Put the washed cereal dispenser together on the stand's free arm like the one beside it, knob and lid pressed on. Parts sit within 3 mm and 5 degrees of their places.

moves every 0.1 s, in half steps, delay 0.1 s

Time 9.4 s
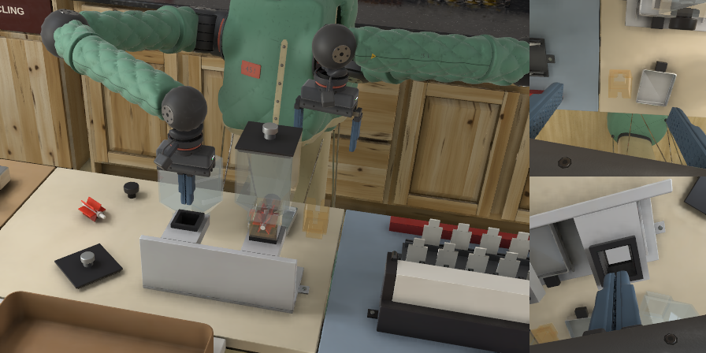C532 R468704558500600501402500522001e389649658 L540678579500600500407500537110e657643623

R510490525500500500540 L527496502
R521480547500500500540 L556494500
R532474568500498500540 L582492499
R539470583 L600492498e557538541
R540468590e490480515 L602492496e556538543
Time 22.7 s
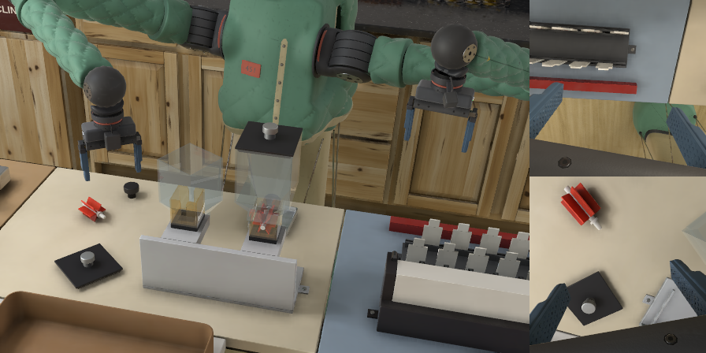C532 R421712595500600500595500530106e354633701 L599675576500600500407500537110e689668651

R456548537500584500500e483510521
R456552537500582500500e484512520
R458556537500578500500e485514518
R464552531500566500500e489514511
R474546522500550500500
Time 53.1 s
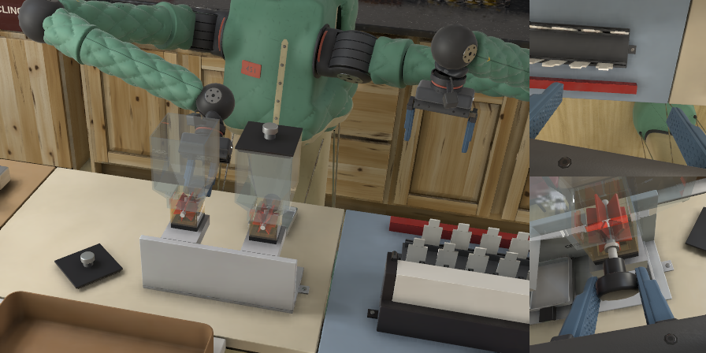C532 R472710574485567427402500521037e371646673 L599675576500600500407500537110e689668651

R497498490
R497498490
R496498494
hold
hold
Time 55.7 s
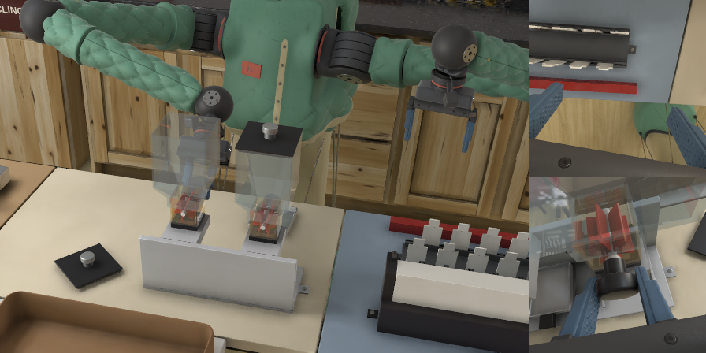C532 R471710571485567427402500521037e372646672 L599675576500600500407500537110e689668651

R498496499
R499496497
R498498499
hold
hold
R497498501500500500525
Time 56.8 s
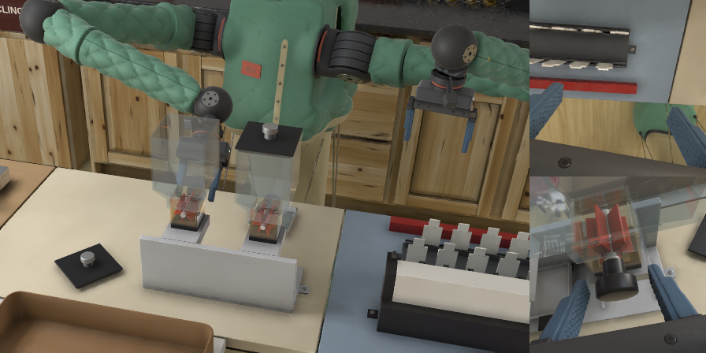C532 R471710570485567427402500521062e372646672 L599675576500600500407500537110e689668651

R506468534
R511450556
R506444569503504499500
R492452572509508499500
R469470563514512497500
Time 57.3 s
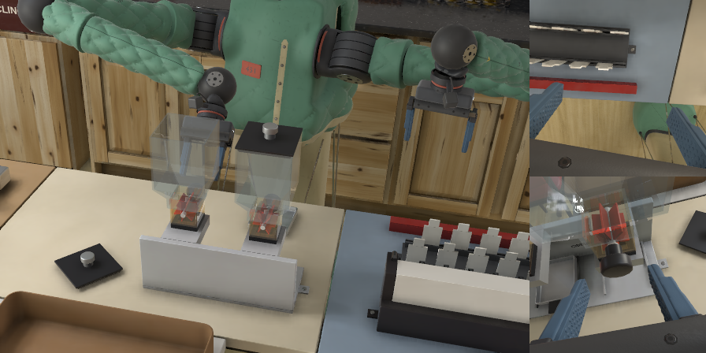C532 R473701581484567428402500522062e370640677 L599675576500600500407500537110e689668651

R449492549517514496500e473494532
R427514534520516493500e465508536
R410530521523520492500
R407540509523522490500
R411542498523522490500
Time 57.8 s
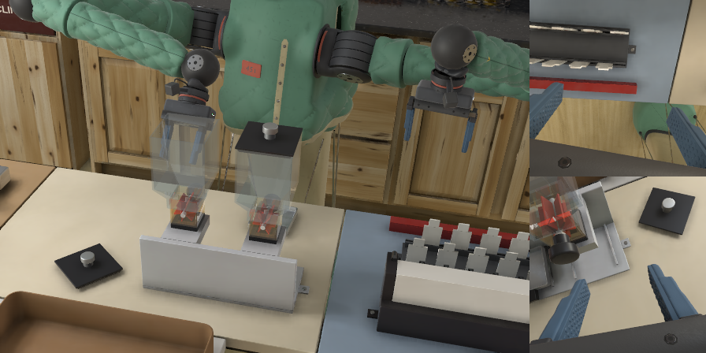C532 R457700592479579442406500535062e361639688 L599675576500600500407500537110e688668651

R417542487524524488500
R425540478524524488500
R432538470524522488500
R435538462523522485500e503532480
R439538453521522484500
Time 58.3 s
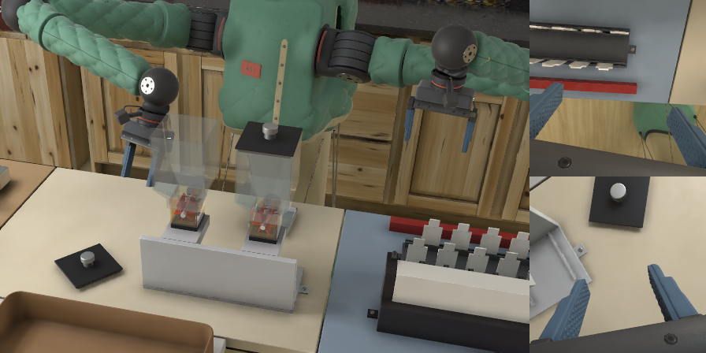C532 R434714586479593470417500556062e355649690 L599675576500600500407500537110e689668651

R444536446519522484500
R448538439520522482500
R449538433518524481500
R452540435515520484500
R454546435515518484500
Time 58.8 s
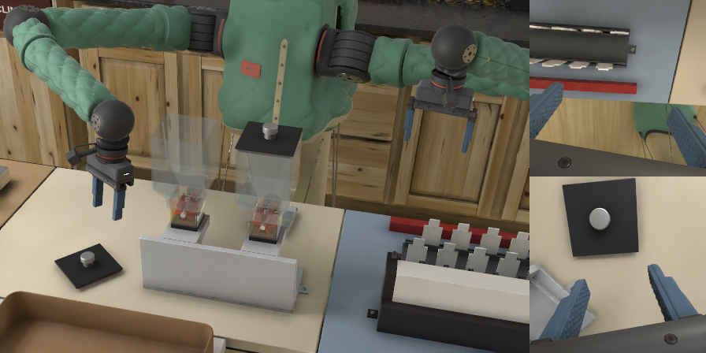C532 R421724571490599490430500571062e358658683 L599675576500600500407500537110e689668651

R464544448511514487500e533538453
R476536467505510491500e524534464
R488522487501506496500e515526478
R493516495501504498500
R498508499
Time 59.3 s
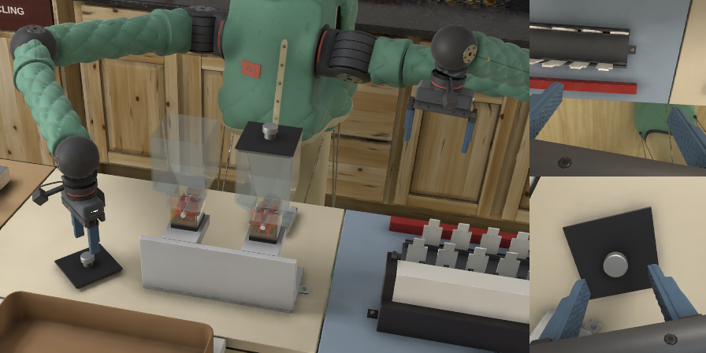C532 R412735559499600500439500579062e363666676 L599675576500600500407500537110e689668651

hold
R499498502
hold
hold
R501504503500500500492
R501512503
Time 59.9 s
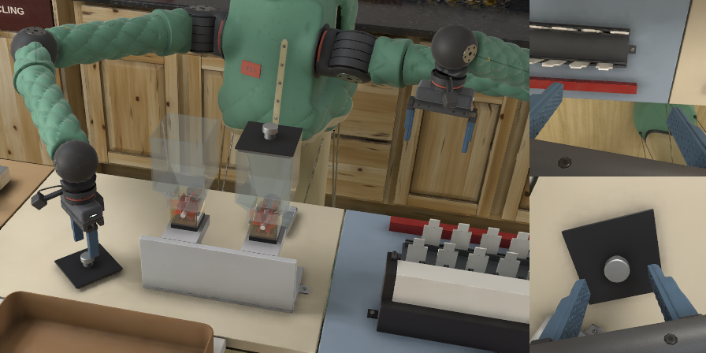C532 R412736558500600500439500579062e363667675 L599675576500600500407500537110e689668651

R499526502498498499500
R499536502
R499536502
R499528502
R499518502
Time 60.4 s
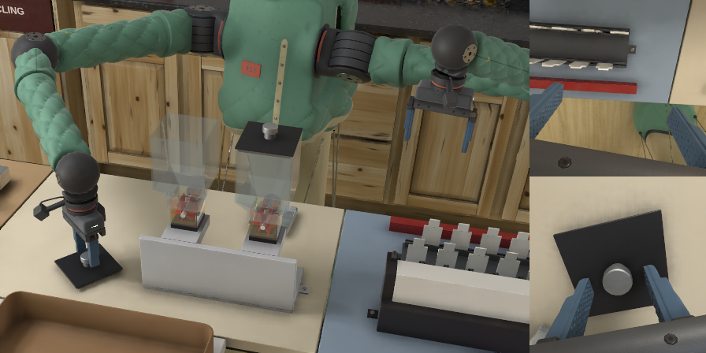C532 R412744558500600500439500579054e363671675 L599675576500600500407500537110e689668651

R499510502
hold
R499500504
hold
hold
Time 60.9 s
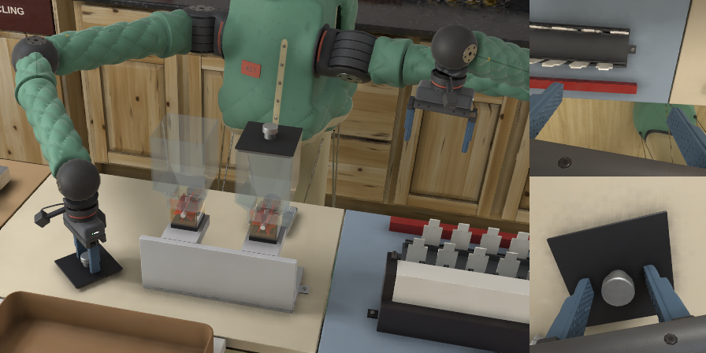C532 R412747558500600499439500579054e363673674 L599675576500600500407500537110e689668651

R499496502500500500460
R499496502500500500460
R499496502500500500460
R499498502500500500469
hold
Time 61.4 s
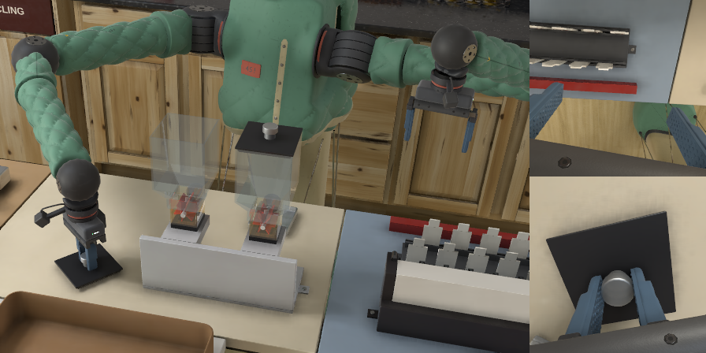C532 R412747558500600500439500579028e363673674 L599675576500600500407500537110e689668651

R499488504
R499474504
R501448503500504500500
R501420503500508500500e512470492
R501400503500512500500e513458494
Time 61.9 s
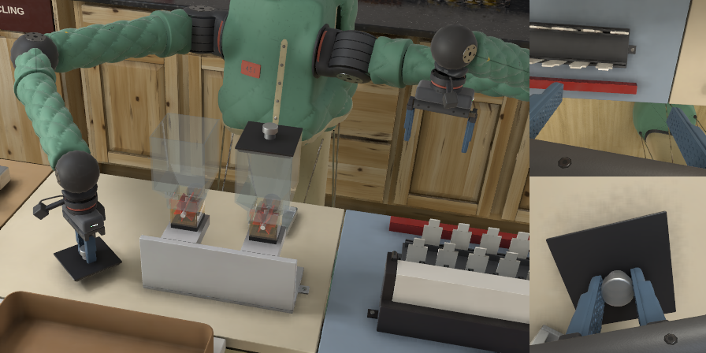C532 R412740558500600500440500580028e363671675 L599675576500600500407500537110e689668651

R503392503500516500500e516454493
R506392502501518498500e518456492
R506392502500518500500
R507394503500518500500
R509392504500518500500
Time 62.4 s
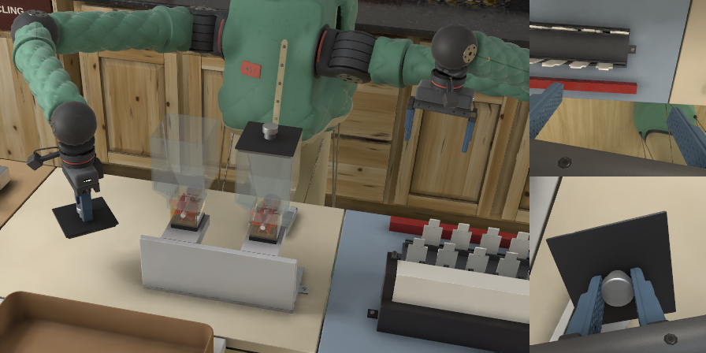C532 R414712558500600500453500588028e364657676 L599675576500600500407500537110e689668651

R511394504500520500500
R514394503500522500500e531454486
R518392503500522500500e536450484
R522394504500522500500e537454482
R528396504500522500500e539458481
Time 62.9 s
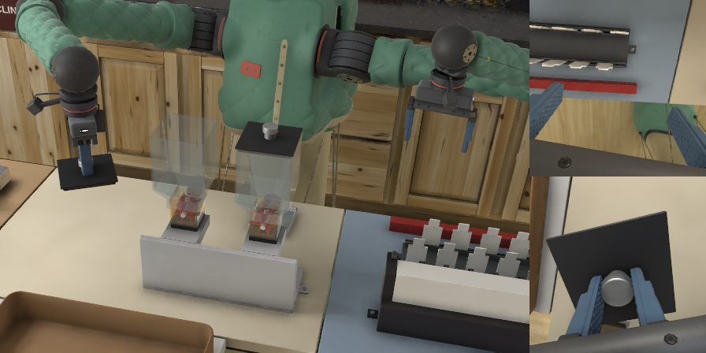C532 R418683559500600500472500596028e369643676 L599675576500600500407500537110e689668651

R532396506500522500500e544456480
R541402505500522500500e549456478
R549404506500522500500
R562412507500522500500
R572424508500520500500
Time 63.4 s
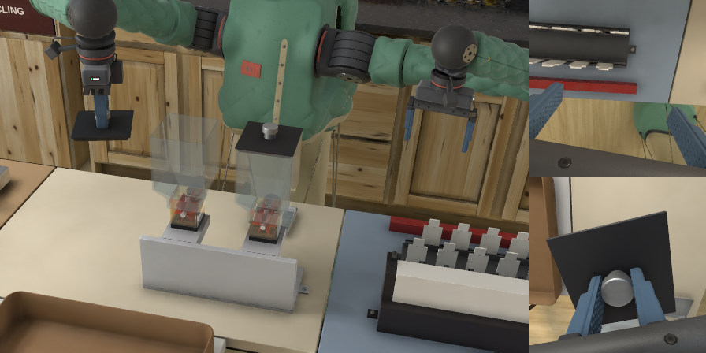C532 R430657559500600500493500600028e379629674 L599675576500600500407500537110e689668651

R584438509500520500500
R591452509500520500500
R597466509498518499500e564474467
R602480509498518499500
R591496509500516500500
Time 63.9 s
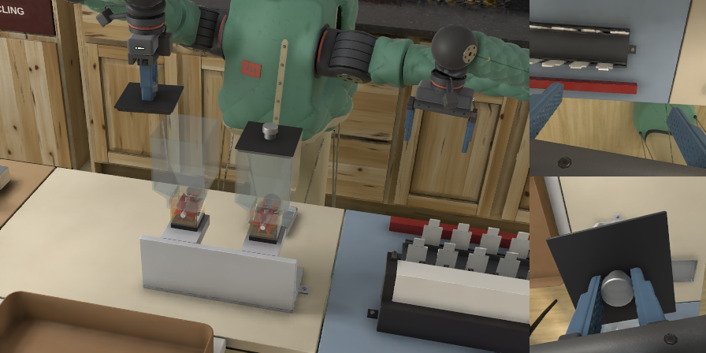C532 R454644561500600500511500599028e392619670 L599675576500600500407500537110e689668651

R570516508500512500500
R545532506500508500500
R524538505500506500500
R511532504
R504522506499502497500
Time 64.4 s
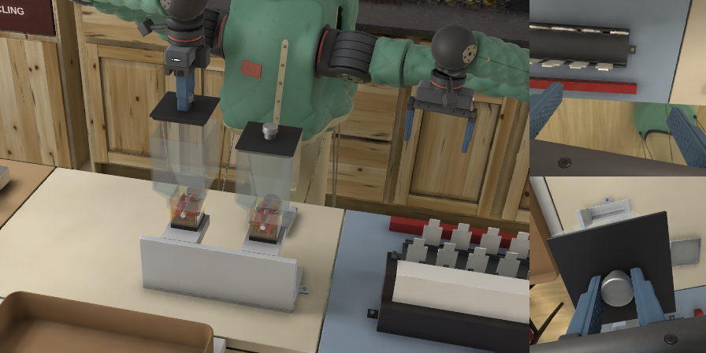C532 R469651562499600500521500598028e399618666 L599675576500600500407500537110e688668651

R500512504
R499504504500502500500
hold
hold
hold
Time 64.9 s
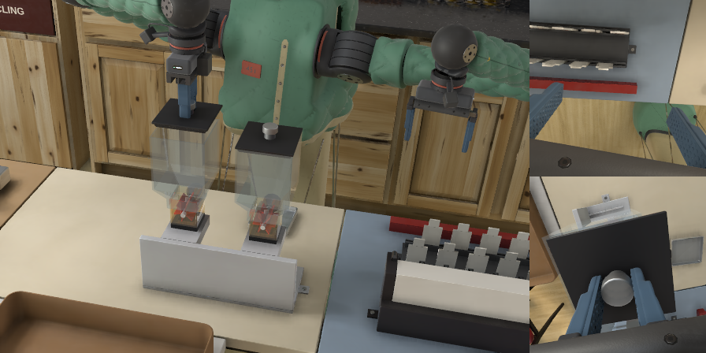C532 R469654562500600500522500598028e398620665 L599675576500600500407500537110e689668651

hold
hold
R496496505
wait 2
R499496502
R498498495
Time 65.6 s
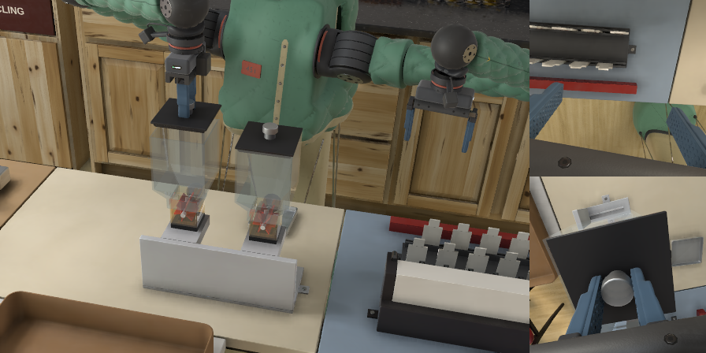C532 R469654562500600500522500598028e397620666 L599675576500600500407500537110e689668651

R494504487
R493508484498498499500
R494508487
R498504495
R500504500
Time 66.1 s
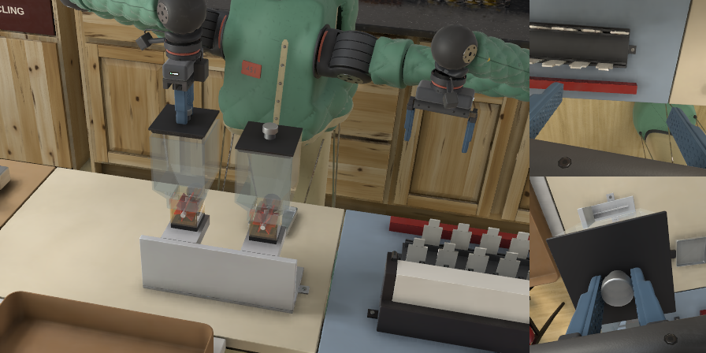C532 R468656558500600500521500598028e399622664 L599675576500600500407500537110e689668651

R500504504
R499504504
R499504504
R499504502
R499502502
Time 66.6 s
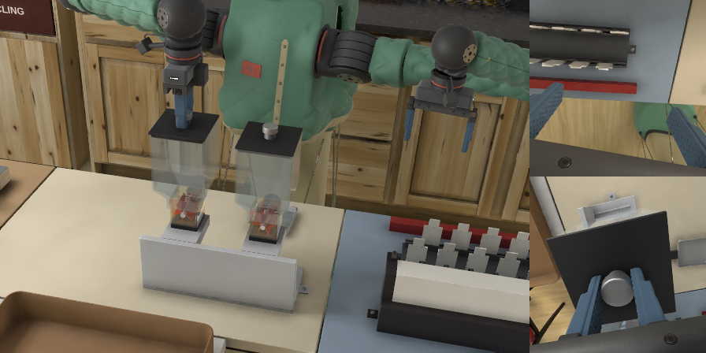C532 R468658558500600499521501598028e398623664 L599675576500600500407500537110e689668651

hold
hold
R499504504
R499510504e511508489
R499516504
R499522504
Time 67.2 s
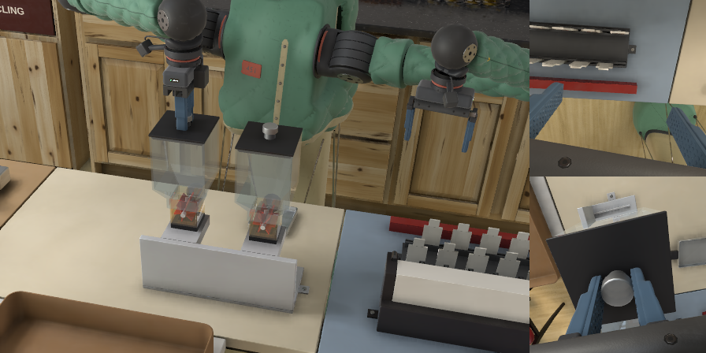C532 R468659558500600499521501598028e398623664 L599675576500600500407500537110e689668651

R497528501
R497532501
hold
hold
R497520503
R497510503
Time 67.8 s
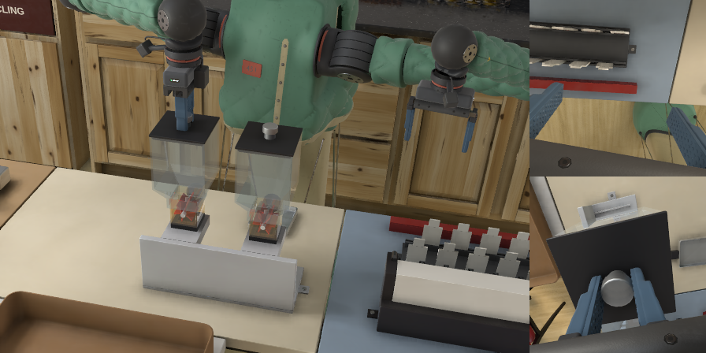C532 R468659558500600499521501598028e398623664 L599675576500600500407500537110e688667651

R499500504
R499492504
R498486506
R498482506
R500484506
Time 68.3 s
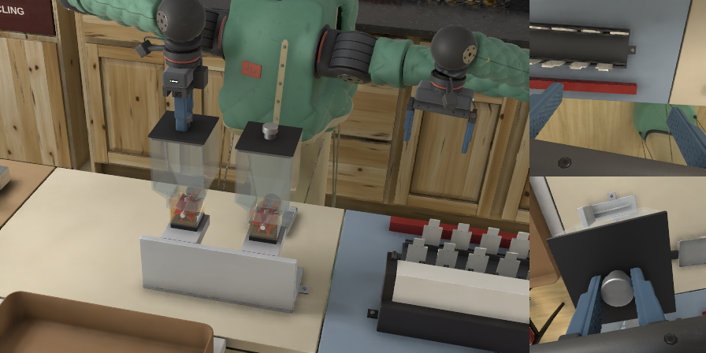C532 R468658558500600500521500598028e398622664 L599675576500600500407500537110e688668651

hold
hold
hold
R499500504
R499504502498500499500
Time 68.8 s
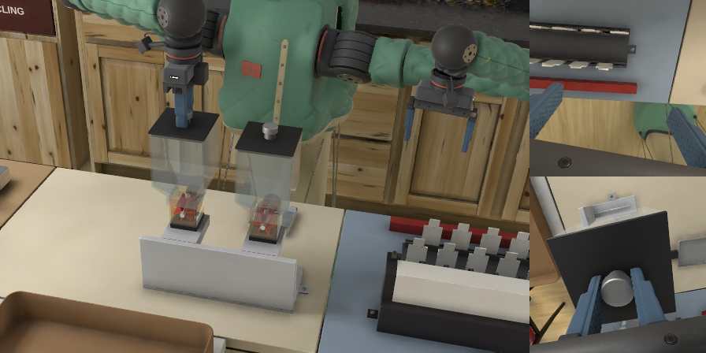C532 R468657558500600499521501598028e399622664 L599675576500600500407500537110e689668651

R499504502
R499500504
R499498504
R499494504
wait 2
R499498504500500500526
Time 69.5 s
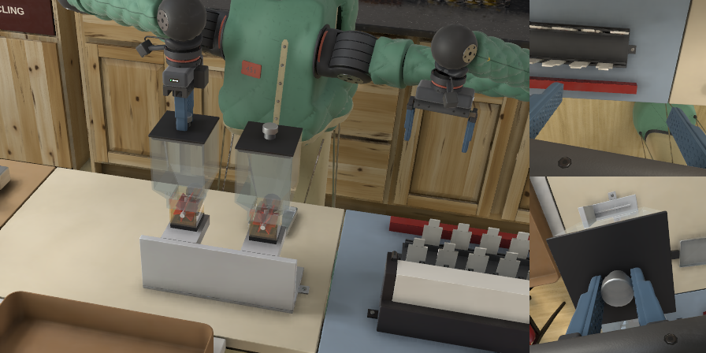C532 R468659558500600499521501598028e398623664 L599675576500600500407500537110e689668651

hold
hold
hold
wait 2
R499494504
R499482504
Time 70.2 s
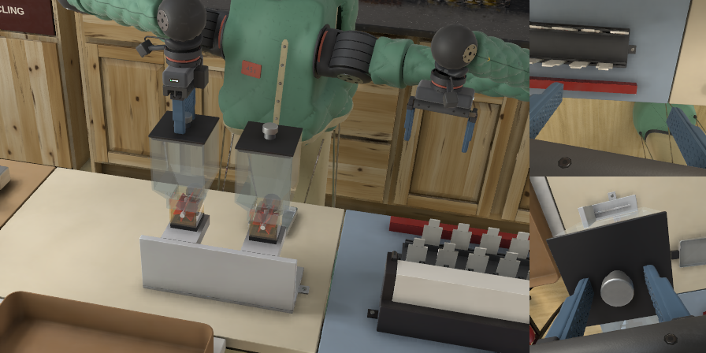C532 R468659558500600499521501598054e398623664 L599675576500600500407500537110e689668651

R499464504
R500434504500504500500
R500410506500508500500e540468496
R498402516499514497500e535462503
R495408530499520497500
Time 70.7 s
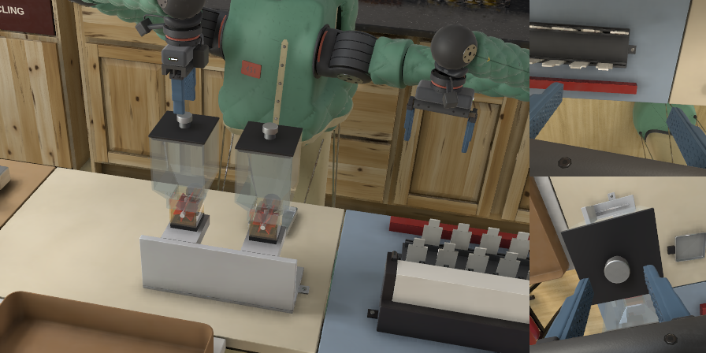C532 R468646558500600499524501597054e402617665 L599675576500600500407500537110e689668651

R492438544500520500500
R494472555500520500500
R492512570499524497500
R493542581499528497500
R491566584501532498500e440510539
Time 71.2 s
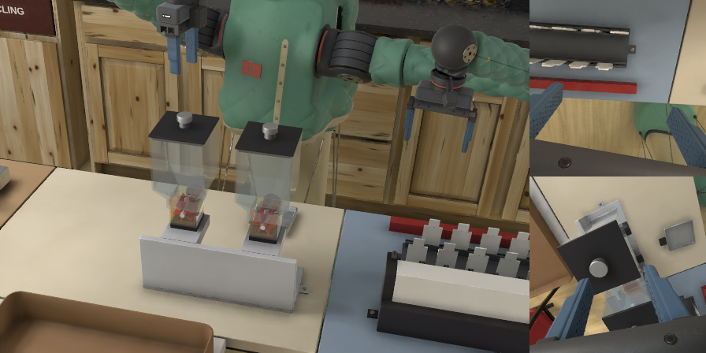C532 R467635573501600498545501589054e392610677 L599675576500600500407500537110e688668651

R494574577501534498500
R499580570499536497500
R503584565499538497500
R507586559499538497500e469516518
R512586552499536497500e481512510
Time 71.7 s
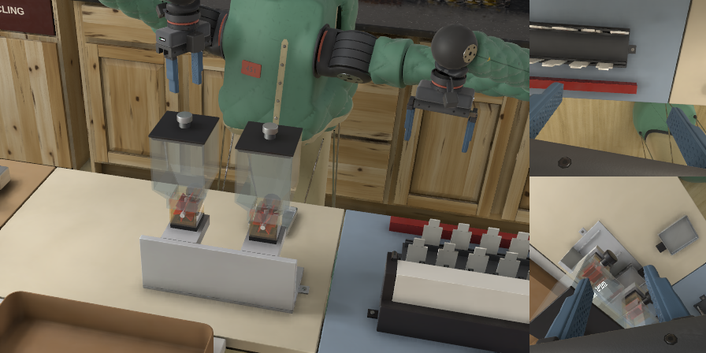C532 R466655590502600496569501572054e380612686 L599675576500600500407500537110e689668651

R520586544499536497500e489512500
R524586537499536497500
R532588527499536497500
R538588519498538499500
R545584511498538499500e533506459
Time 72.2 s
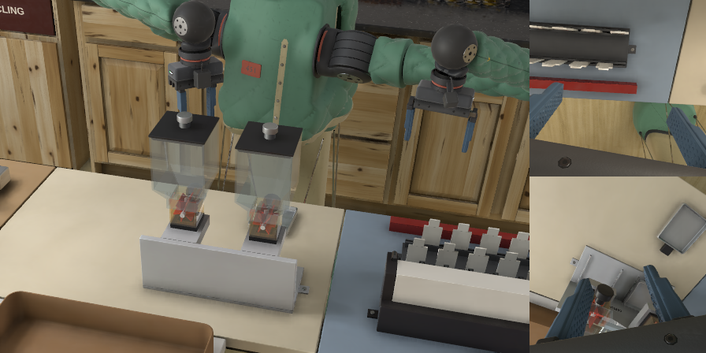C532 R473682601502600494591501541054e377614687 L599675576500600500407500537110e689668651

R551584502498536499500e542506452
R553582495498536499500e549510444
R558584488498536499500e559514437
R562582483496536499500e569516432
R564580479496534499500e571520433
